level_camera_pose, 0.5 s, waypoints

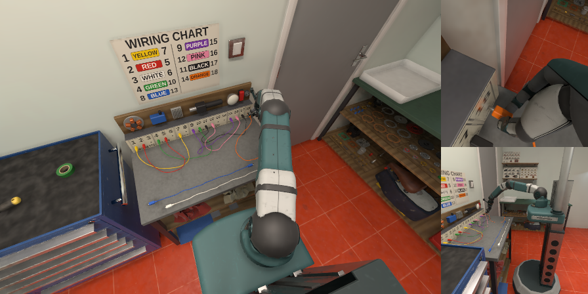R 190 779 833, -55 81 21, 81 46 35, 1, tips 16 35 124, 16 58 125, 7 45 62. Base. Camera 828, 0 80 60, 100 0 0
R548695458445581521581546535001t500500500i500500500m500500500 B500500500

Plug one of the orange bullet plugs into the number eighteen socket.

R547695459445577533583544536000t502511496i502489496m500500501
